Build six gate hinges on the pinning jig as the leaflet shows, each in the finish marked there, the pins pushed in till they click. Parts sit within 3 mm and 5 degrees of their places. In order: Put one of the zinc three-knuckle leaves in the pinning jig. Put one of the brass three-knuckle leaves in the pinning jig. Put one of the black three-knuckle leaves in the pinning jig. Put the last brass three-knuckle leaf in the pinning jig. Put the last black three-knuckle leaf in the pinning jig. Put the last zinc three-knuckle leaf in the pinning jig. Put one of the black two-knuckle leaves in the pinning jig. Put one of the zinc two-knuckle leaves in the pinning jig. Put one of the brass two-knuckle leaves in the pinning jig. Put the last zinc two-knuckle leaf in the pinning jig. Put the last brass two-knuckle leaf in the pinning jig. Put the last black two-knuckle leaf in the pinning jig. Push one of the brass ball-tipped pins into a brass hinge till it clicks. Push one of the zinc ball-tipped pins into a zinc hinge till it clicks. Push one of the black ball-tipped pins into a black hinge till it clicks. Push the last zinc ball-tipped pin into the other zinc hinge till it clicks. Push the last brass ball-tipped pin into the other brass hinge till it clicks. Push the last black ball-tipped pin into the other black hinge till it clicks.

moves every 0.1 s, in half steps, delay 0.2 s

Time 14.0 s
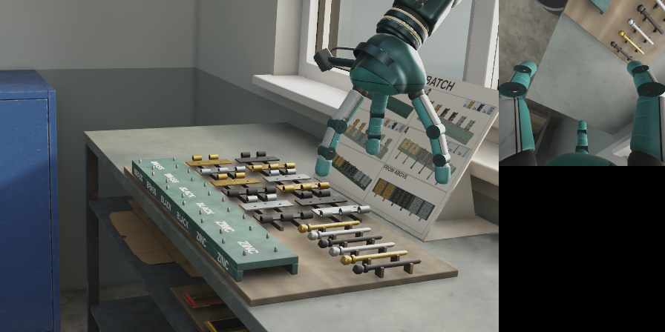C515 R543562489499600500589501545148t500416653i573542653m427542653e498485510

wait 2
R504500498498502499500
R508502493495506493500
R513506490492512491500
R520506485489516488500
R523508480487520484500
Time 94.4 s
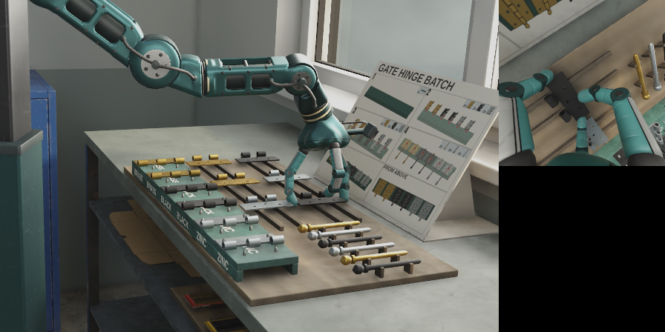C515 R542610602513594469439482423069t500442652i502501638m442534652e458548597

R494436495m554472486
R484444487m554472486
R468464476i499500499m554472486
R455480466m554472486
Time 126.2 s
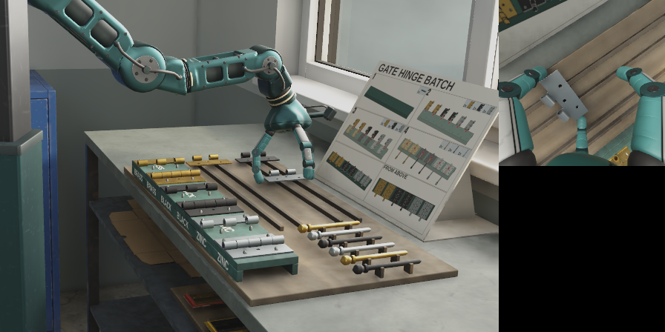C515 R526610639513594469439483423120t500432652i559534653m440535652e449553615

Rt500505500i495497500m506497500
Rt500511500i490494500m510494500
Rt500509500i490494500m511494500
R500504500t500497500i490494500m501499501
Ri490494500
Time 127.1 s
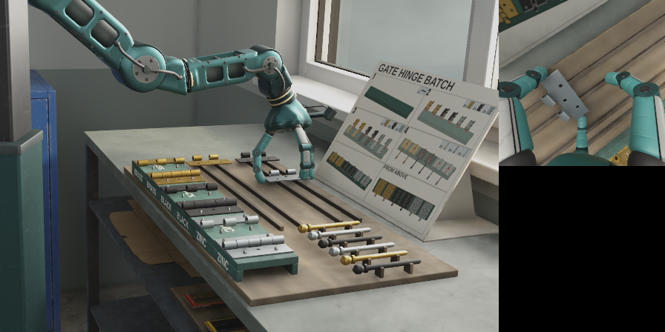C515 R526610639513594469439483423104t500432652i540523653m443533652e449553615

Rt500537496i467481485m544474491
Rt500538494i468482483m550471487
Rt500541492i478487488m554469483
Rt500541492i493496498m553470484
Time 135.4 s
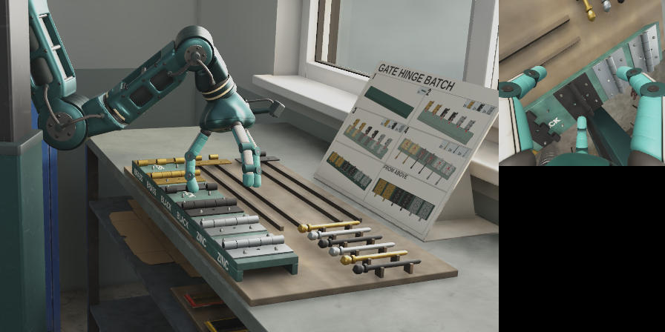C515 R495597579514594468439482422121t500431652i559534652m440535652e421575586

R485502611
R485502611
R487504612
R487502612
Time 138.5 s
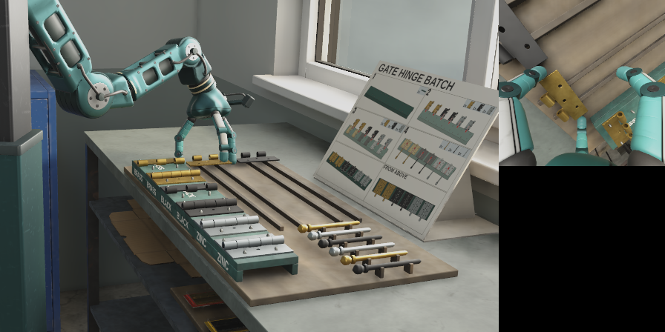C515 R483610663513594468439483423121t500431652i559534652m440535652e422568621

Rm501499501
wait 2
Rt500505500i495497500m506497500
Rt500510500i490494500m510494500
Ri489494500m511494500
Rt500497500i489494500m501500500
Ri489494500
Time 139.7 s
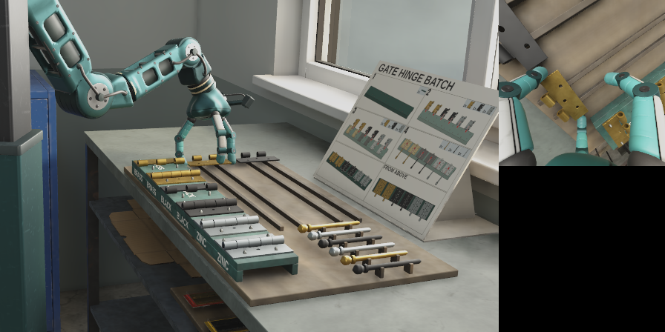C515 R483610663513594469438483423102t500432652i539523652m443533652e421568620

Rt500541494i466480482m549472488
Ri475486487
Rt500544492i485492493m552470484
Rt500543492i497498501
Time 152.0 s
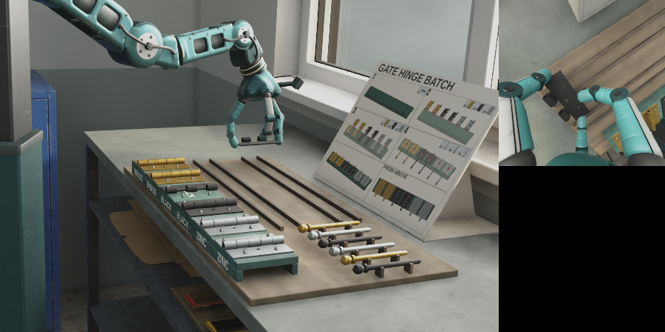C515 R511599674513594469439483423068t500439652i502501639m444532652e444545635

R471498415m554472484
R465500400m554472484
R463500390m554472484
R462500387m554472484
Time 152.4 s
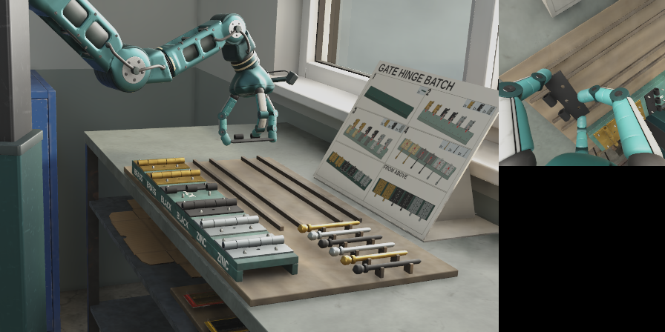C515 R505596657513594469439483422068t500439652i502501639m444532652e437559623

R462500387m554472484
R462500387m554473484
R462500387m555473484
R462502387m555473484
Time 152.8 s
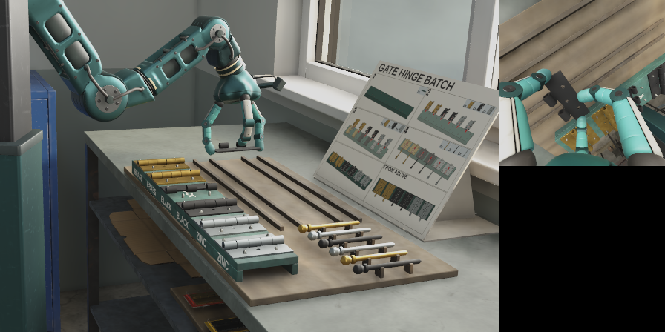C515 R497596634514594469439484422068t500439652i502501639m444532652e428569609

R462502387m555473484
R462500387m555473484
R462500387m555473484
R464500389m555474484
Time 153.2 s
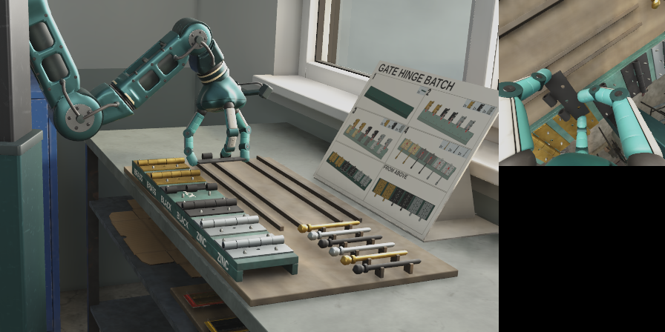C515 R490596614513594469439483422068t500439652i502501639m444532652e421574600

R465500400m555474484
R471500415m555474484
R478502438m555474484
R488506464m555474484
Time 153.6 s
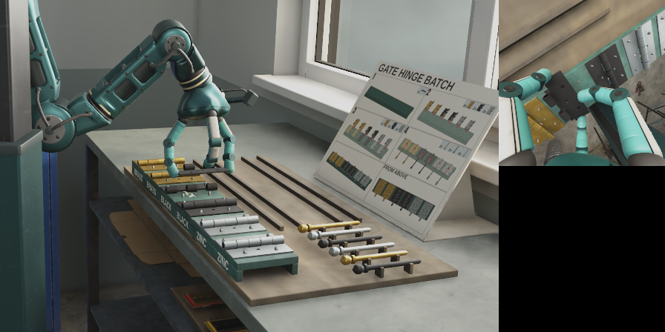C515 R482596591513594469439483422068t500439652i502501639m444532652e411578590

R495508483m555475484
Rm556475484
Rm556475484
Rm556475484
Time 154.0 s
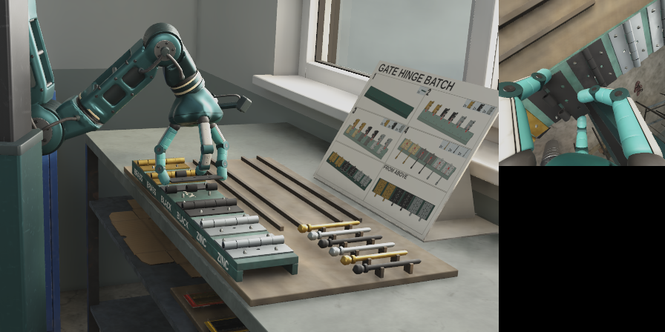C515 R481597586513594469439483423068t500439652i502501639m444532652e409578589

Rm556475484
Rm556475484
Rm556476484
Rm556476484
Rm556476484
Rm556476484
Rm556476484
R500506500m557476484
R500516503500498500500m557477484
R500522503m557477484
R500518503m557477484
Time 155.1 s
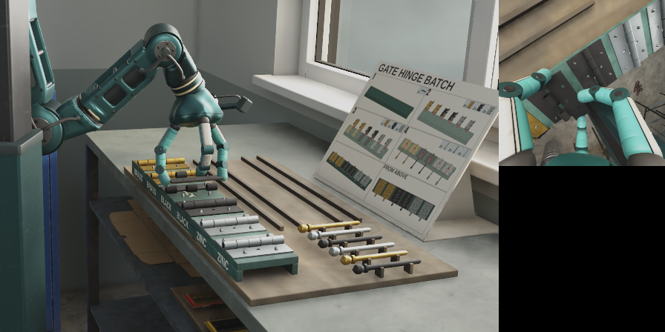C515 R481598586513594469439483423068t500439652i502501639m444532652e408579589

R500514500m557477484
R500512500m557477483
R500510500m557477483
R500508500m557477483
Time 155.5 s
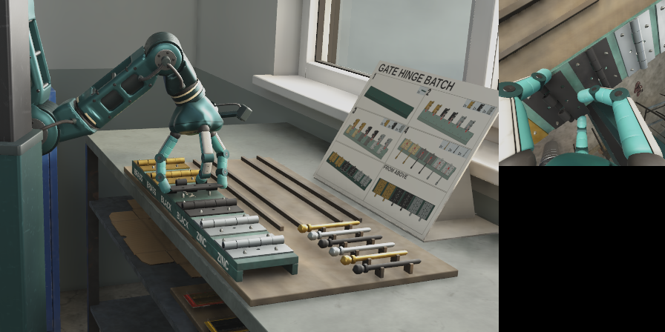C515 R481602586513594469440483422068t500439652i502501639m444532652e407579589

R500506500m557478483
R500508500t499541492m557478483
R498508499m557478483
R498504499m557478483
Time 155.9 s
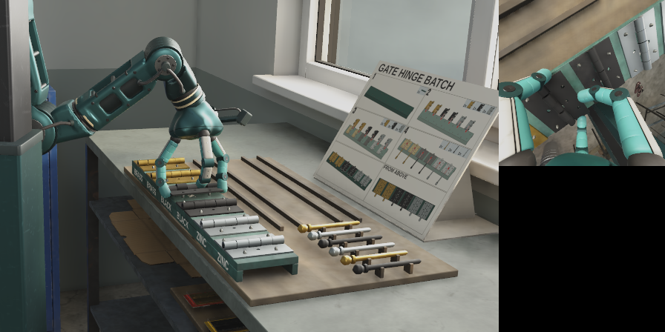C515 R481603586513594469440483422068t500439652i502501639m444532652e406579588

Rm557478483
Rm558478483
Rt499540493m558478484
Rt499540493m558478484
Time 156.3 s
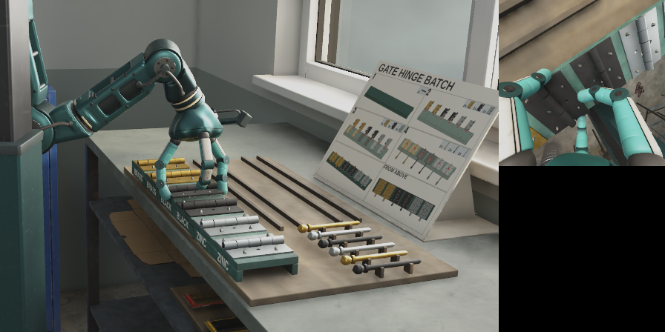C515 R481604586513594469440483422068t500439652i502501639m444532652e405579588

Rt499540493m558479483
Rt499540493m558479483
Rt499540493m558479483
Rt499521499m530486498
R500500500t500501500m500500501
Rt500499500i501501500m499500500
Rt500499500i502501500m499500500
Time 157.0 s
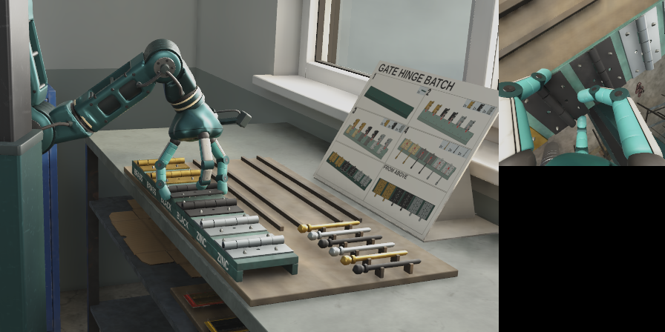C515 R481604586513594469439483422069t500438652i502501639m444533652e405579588

Rt500498500i503501501m499500500
Rt500498500i504502502
R500494500t500493500i518511508m494503500
R500482500t500486500i532518511m490506500
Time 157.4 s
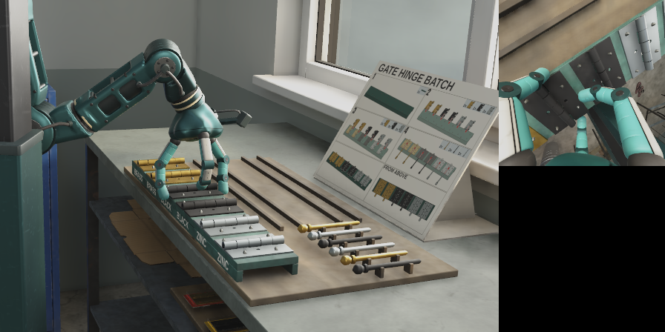C515 R481604586513594469439483422075t500435652i504502639m441534652e405579588

R500460500i537522510
R500440500t500496500i533519505m496502500
R500436500t500504501i526515502m501500500
R500450500t500506500i517510500m503498500
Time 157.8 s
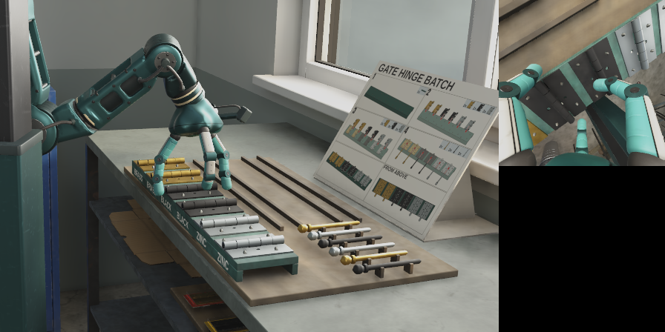C515 R481600586513594469440483422112t500423652i532518651m432539652e407579588

R500470500t500506500m504498500
Rt500505500m504498500
Rm503498500
R500500500m503498500
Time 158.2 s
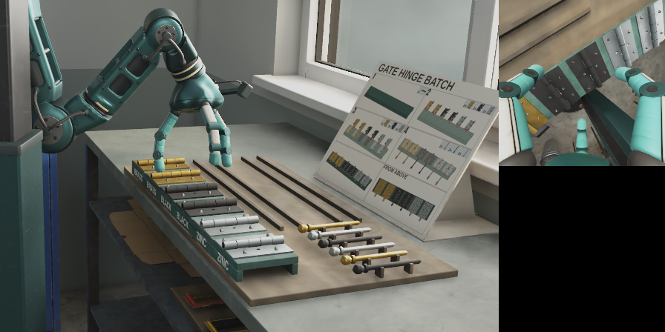C515 R481590586513594469440483422126t500429652i558534652m435538652e414577589

Rm504498500
B498500502
B490500507
B479500515
B467499524
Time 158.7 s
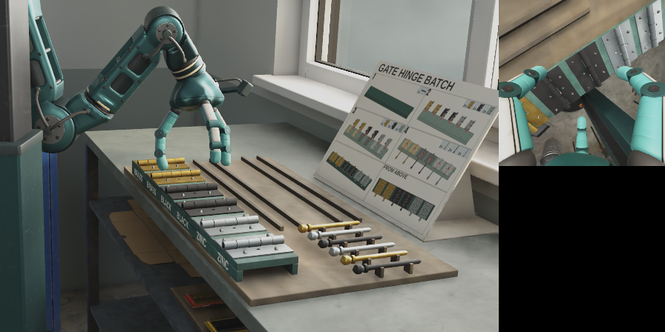C515 R481590586513594469440483422121t500431652i559534652m440535652e414577588

B457499532
R499498494 B448498538
B441498542
B435497547
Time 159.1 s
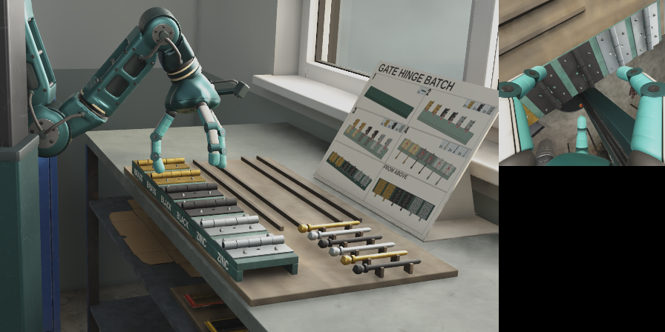C515 R479590578515594470445482418121t500431652i559534652m440535652e413577573

B431497549
B429497551
B429497550
B431497550
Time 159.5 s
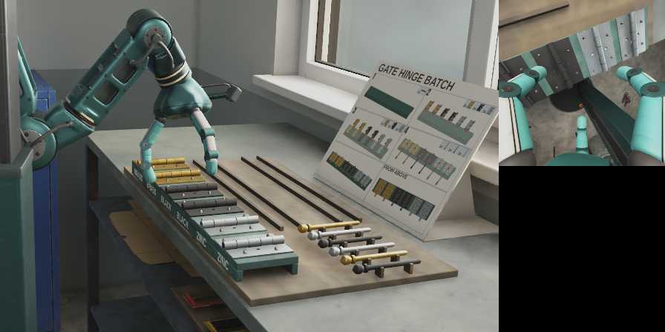C515 R477590563519594472457483411121t500431652i559534652m440535652e412577549

B435497547
B441497542
B449498536
B458498529
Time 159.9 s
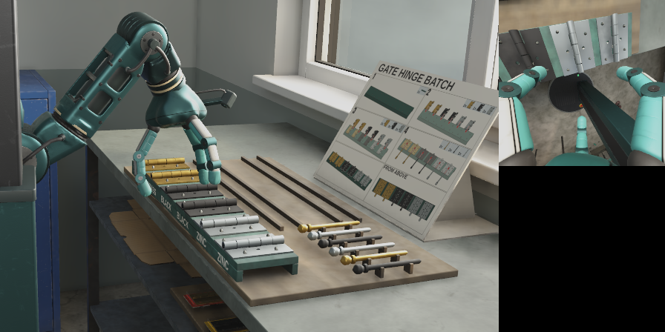C515 R478589549523594475468483407121t500431652i559534652m440535652e414577530

B468499522
B479499514
B490499505
R499502504
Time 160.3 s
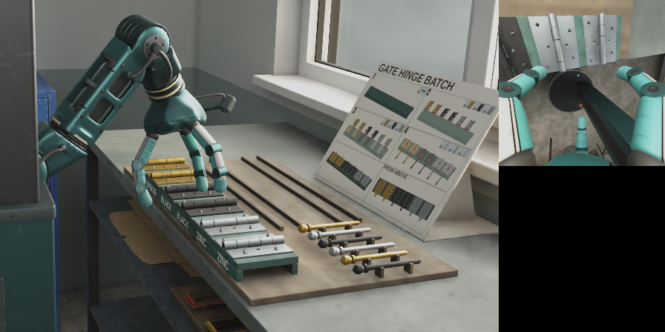C515 R479589538525594477478483404121t500431652i559534652m440535652e418577513

hold
R499500502
hold
hold
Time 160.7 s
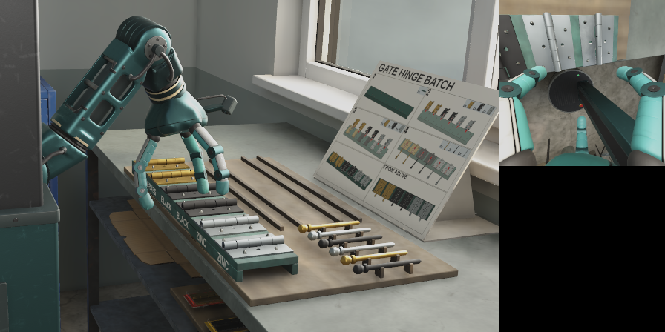C515 R480590538525594477478483404121t500431652i559534652m440535652e418577512

hold
hold
hold
R509502505t500504500i495497500m505497500 B500500500
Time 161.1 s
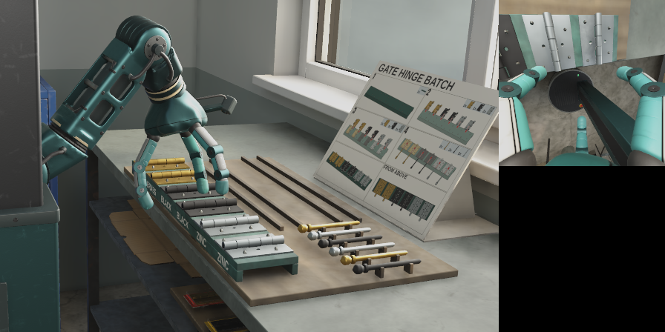C515 R480590537525594477478483404121t500431652i559534652m440535652e418577512

R522504510500500503500t500510500i490494500m510494500
R542510521501498506500t500510500i489494500m511494500
R560514533504498508500t500508500i489494500m511494500
R579520543504498508500t500505500i489494500m511494500
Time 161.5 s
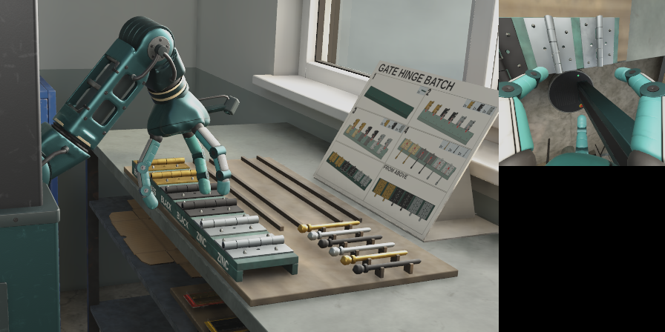C515 R481590538524594477478482404111t500436652i554531652m445532652e420577513

R588520547504498511500t500505500i489494500m511494500
R592522548504496511500t500506500i490494500m510494500
R594520550505496509500t500508500i490494500m510494500
R592522548505498509500t500510500i490494500m510494500
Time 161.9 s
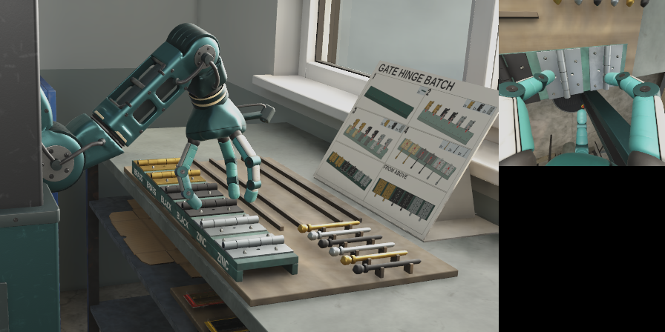C515 R498594548517596479481483403081t500446652i539523652m460523652e436569519

R592520548505498509500t500512500i490494500m510494500
R583520544504498508500t500512500i490494500m510494500
R574516539503496505500t500512500i490494500m510494500
R551512529505496504500t500512500i496498500m506497500
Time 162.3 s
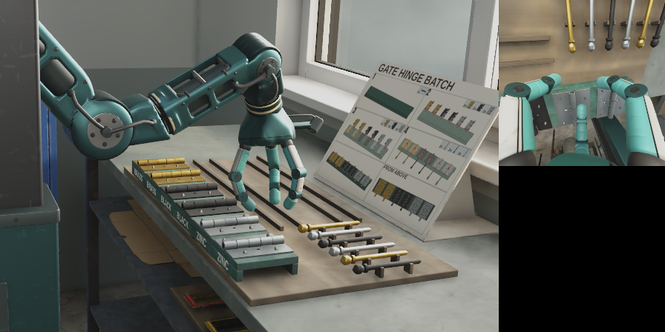C515 R514598556510598481483483403057t500457652i529517652m470517652e448560524

R532506518t500512500i496498500m504497500
R514502508503500500500t500503500
R505500504t500507497i487492495m513493495
Rt500502500i498499500m502499500
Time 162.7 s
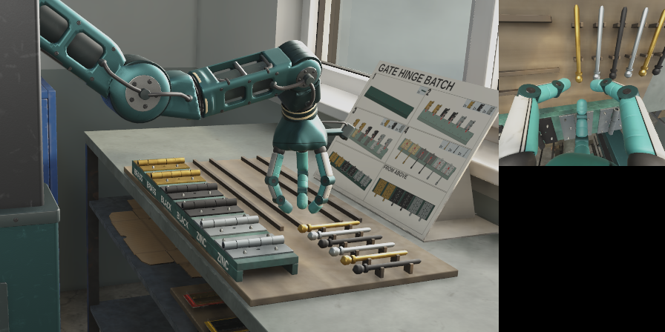C515 R526601563506598483486484402032t500474653i520512652m479512652e460547529

Rt500503501
Rt500502501i505503502
Rt500508497i491495496m509495496
Rt500501500i501501500m499501500
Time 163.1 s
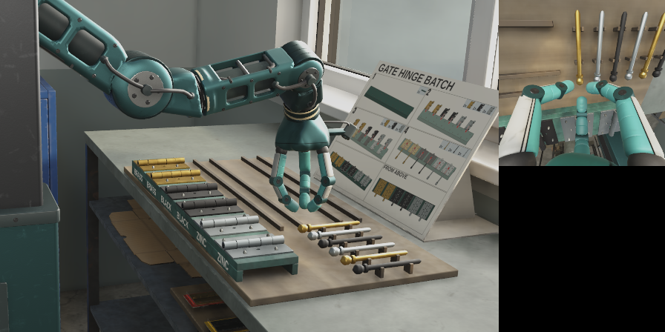C515 R526601563506598484485485402024t500477652i516509652m484509652e460547529

Rt500499501
hold
hold
R500510497
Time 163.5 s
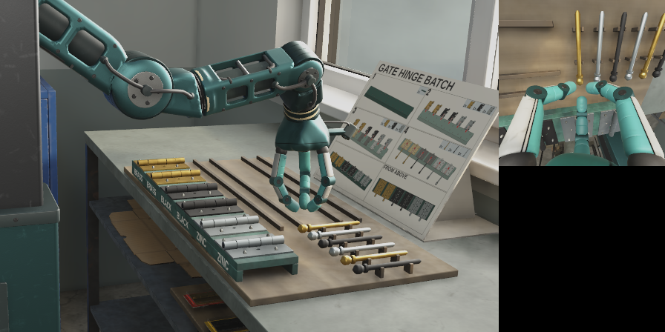C515 R526601563507598484486485402023t500479652i517510652m483510652e460547529

R501520496500498500500
R501534496500496500500
R503540497
R501536498
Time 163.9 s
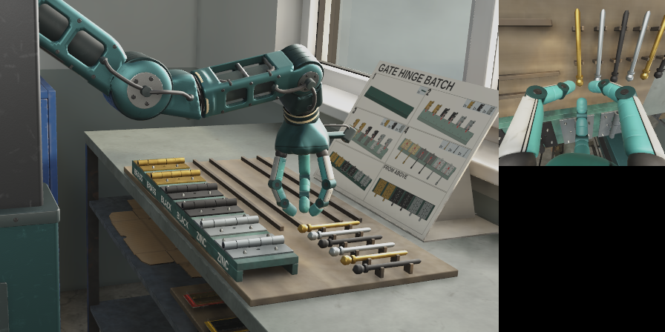C515 R526604562507598484486485402025t500479652i518510652m482511652e460547528

R500526500
hold
hold
R498500499
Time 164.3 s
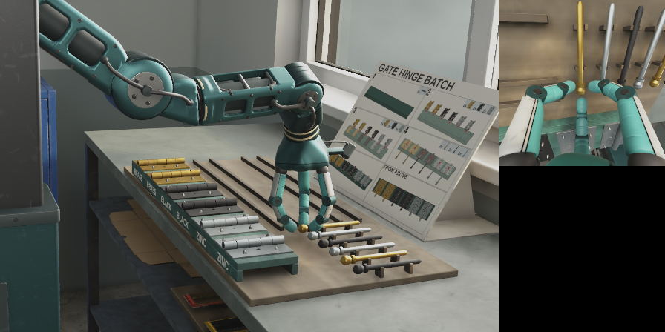C515 R527610562507598484487485402025t500479652i518510652m482511652e460547528

hold
hold
hold
Rt500505500i497498500m503498500
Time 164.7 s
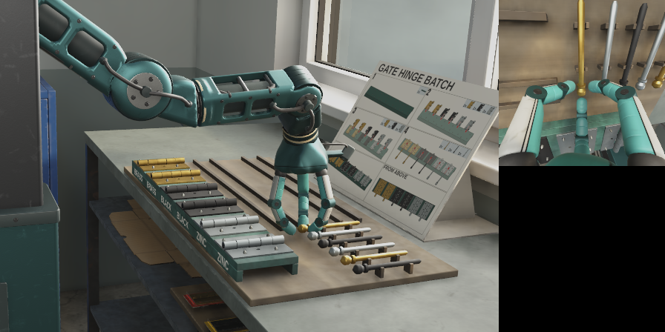C515 R527611562507598484487485402025t500479652i518510652m482511652e460548528

hold
Rt500505500i497498500m504498500
Rt500505500i497498500m504498500
Rt500505500i497498500m504498500
Rt500500499i499499500m504498500
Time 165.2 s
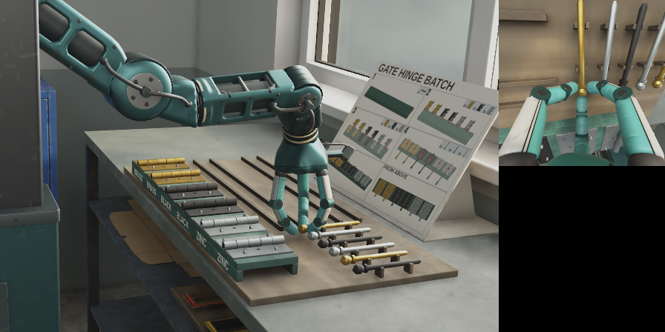C515 R526611562507598484487485402017t500484653i515509652m485509652e460548528

Rt500506497i493496497m507496497
Rt500518490i478488486m521488486
Rt500529482i467481473m532482473
Rt500524485i471483478m528484478
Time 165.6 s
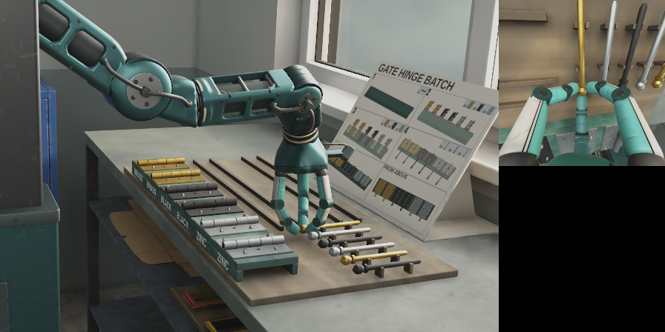C515 R526611562507598484487485402012t500487652i513508652m488507652e460548528

Rt500521487i475485481m525486481
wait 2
R500486500
R500470500
R499452502
R493444505502500501500
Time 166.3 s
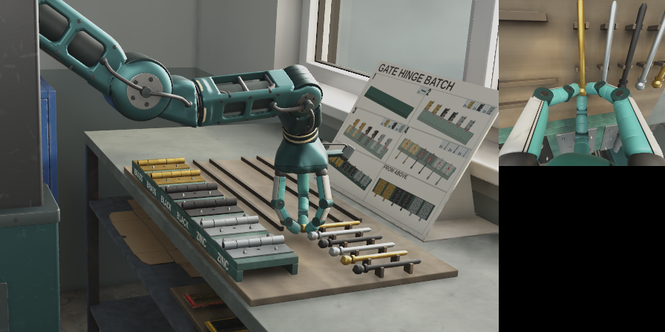C515 R527609562507598484487485402009t500488652i512507651m489506651e460548528

R477452512503500503500t500523486i473484479m526485480
R460470521507500503500t500525484i470482475m529483476
R437488534511500506500t500528481i467480471m532481472
R422496543513500506500t500529480i466480469m533481470
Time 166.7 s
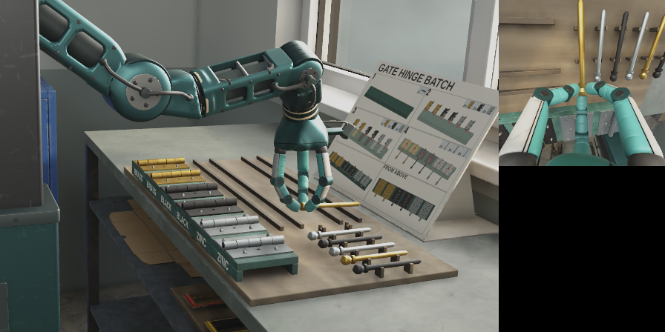C515 R524599564506599486487487402009t500488652i512507651m489506651e457550528

R407500551516498505500i466480469
R399500555518498507500i466480469
R395500557519500508500
R398500557519500508500
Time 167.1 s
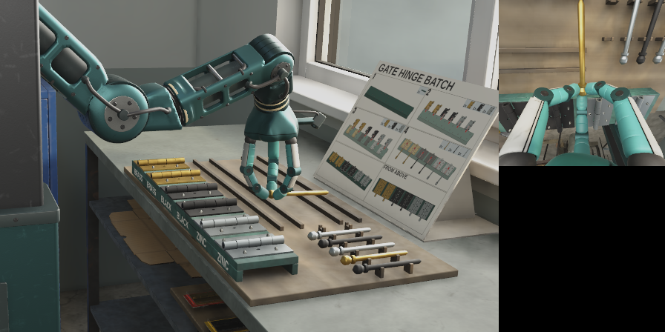C515 R507599573503600496489497401009t500488651i512507651m489506651e446560528

R398500557519500508500
R398500557519500508500
R398500557519500508500
R395500557519500508500
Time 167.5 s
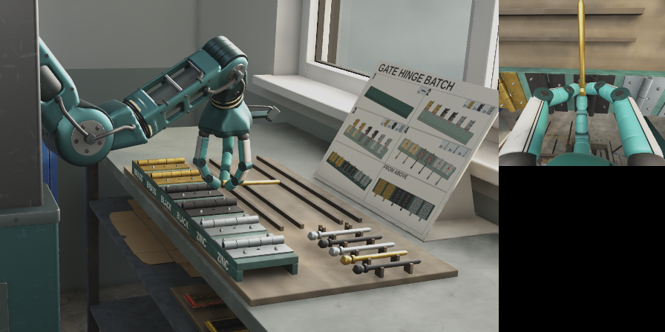C515 R489598584498600508488508401009t500488651i512507651m489506651e436567527

R396500555519500508500
R398502557519498508500
R398502557519498508500
R398500557519500508500
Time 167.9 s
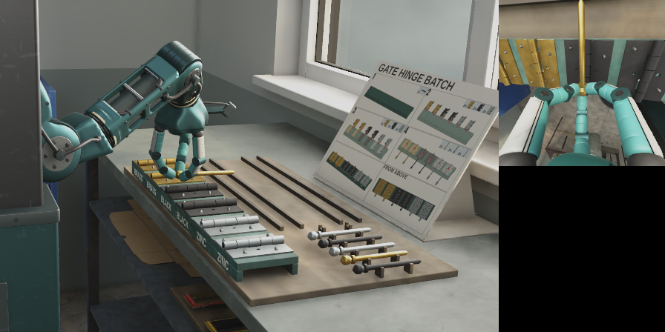C515 R465598597493597523488522403009t500488651i512507651m489506651e421574525

R396500555519500508500
R396500555519500508500
R398500557519500508500
R401500556519500508500i466479469m533481471
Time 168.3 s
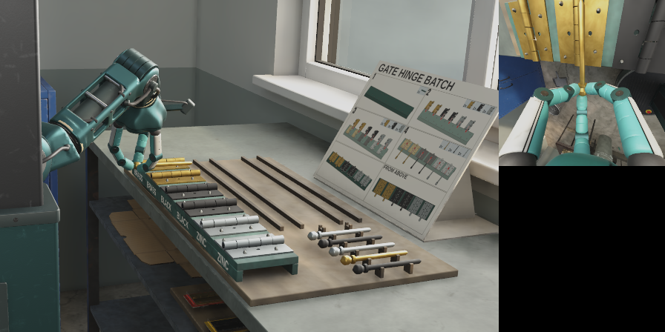C515 R446599608488593534487532406009t500488651i512507651m489506651e414576523

R411502549516498505500i466479469
R425504539515498504500i466479469
R446516529512500504500i466479469
R465528518507500503500t500526483i469480473m530483475
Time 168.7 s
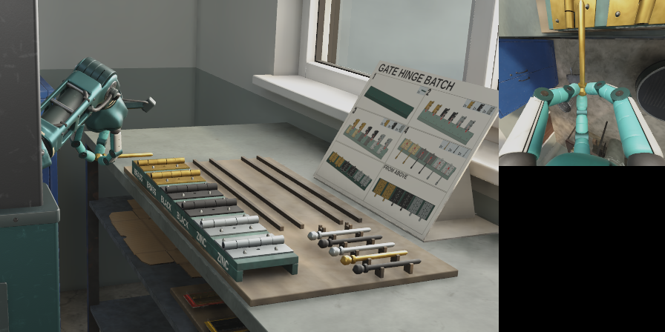C515 R424599620484588546486544411009t500488651i512507651m489506651e406578521

R482534509t500521487i474483480m524486482
R495530503t500521488i475484481
R500518500i475484481
R500506500i475483481
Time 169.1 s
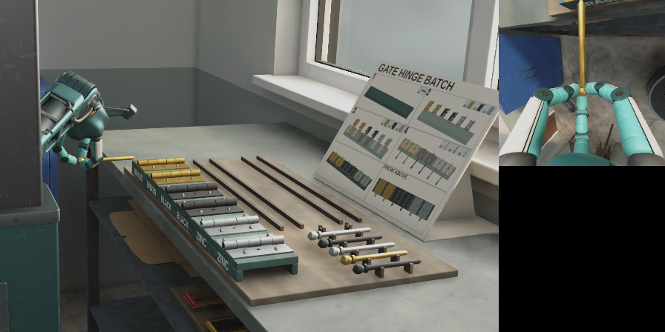C515 R417604624482585549485547413009t500488652i512507651m489506651e404578519

R500500500i475483481
Ri475483481
Ri475483481m524486483
Ri475483481
Ri475483480
Ri475483480
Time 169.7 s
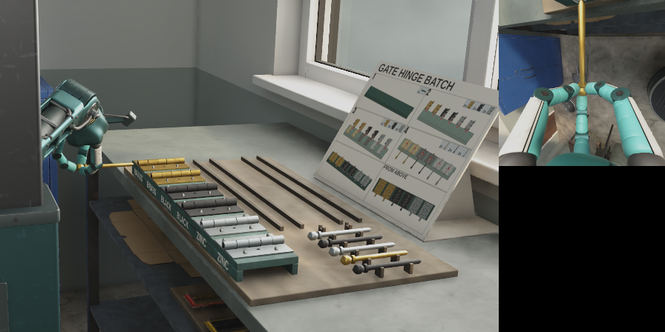C515 R417606624482585549485547413009t500488652i512507651m489506651e404578519

Ri475483481
R502498501501504498500i475483481
R500498503503506497500i475483480
R500500503503508497500i475483480
R503500503503508497500i475483480
R507500503i476483480
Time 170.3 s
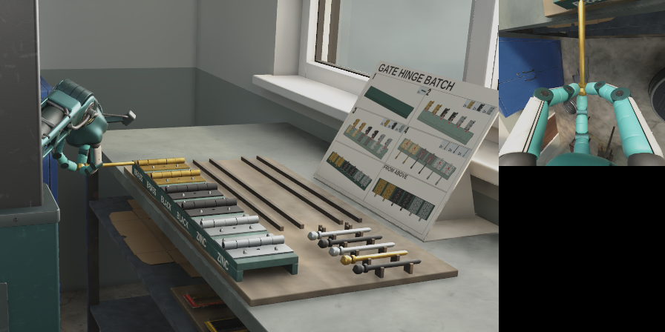C515 R418606624484585551483548414009t500488652i512507651m489506651e403578518

R512500504i476483480
R515500507t501521487i476483480
R515500507t501521487i476483481
Rt501521487i476483481
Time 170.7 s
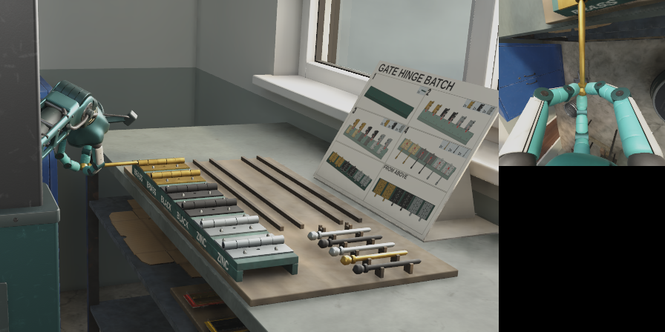C515 R420606625487585552481549415009t500488652i512507651m489506651e403578519

R504500501t501523486i474482479m525485481
Rt501526484i471480475m528483477
Rt501528481i468478471m531481473
Rt501529480i467478469m533481471
R509498505t501529480i467478469
R518498507498500499500t501529480i467478469
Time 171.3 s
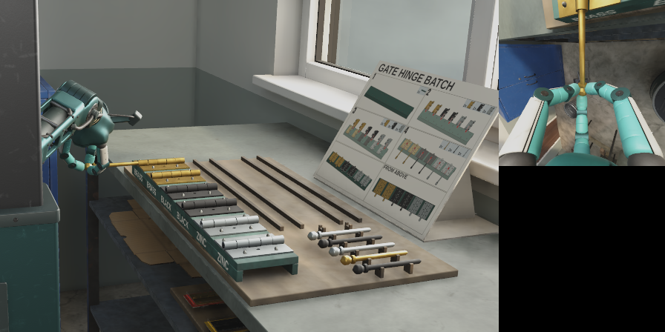C515 R421606626487585552481549415009t500488652i512507651m489506651e404578520

R521498509494500498500t501529480i467478469
R520500511489500494500t501529480i467478469
R521498512483502492500t501529480i467478469
R521498512479502491500t501529480i467478469
